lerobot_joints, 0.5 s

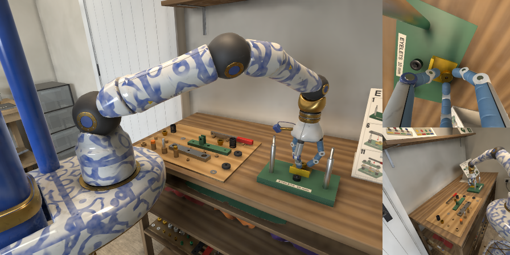R joints 47 64 38 63 -38 64 -12, 590 -285 52, 0 1 -100, 100 4 0, 28, tips 0 -23 146, 19 11 147, -19 11 147. Torso joints 537. Base. Camera -104 -559 464, 59 72 -38, 76 -65 -6
{"j1.pos": 46.9, "j2.pos": 64.5, "j3.pos": 38.2, "j4.pos": 62.5, "j5.pos": -37.6, "j6.pos": 64.5, "j7.pos": -11.7, "grip.pos": 20, "thumb_x.pos": 0.0, "thumb_y.pos": -22.6, "thumb_z.pos": 146.2, "index_x.pos": 19.0, "index_y.pos": 11.3, "index_z.pos": 146.9, "middle_x.pos": -18.7, "middle_y.pos": 10.9, "middle_z.pos": 146.8, "t1.pos": 537.4, "forward.pos": 0.0, "left.pos": 0.0, "turn_left.pos": 0.0}

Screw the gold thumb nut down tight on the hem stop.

{"j1.pos": 50.8, "j2.pos": 68.0, "j3.pos": 48.3, "j4.pos": 62.4, "j5.pos": -47.7, "j6.pos": 68.1, "j7.pos": -71.2, "grip.pos": 20, "thumb_x.pos": 0.0, "thumb_y.pos": -22.7, "thumb_z.pos": 146.2, "index_x.pos": 18.5, "index_y.pos": 10.4, "index_z.pos": 146.8, "middle_x.pos": -18.7, "middle_y.pos": 10.5, "middle_z.pos": 146.7, "t1.pos": 537.7, "forward.pos": 0.0, "left.pos": -0.1, "turn_left.pos": 0.0}
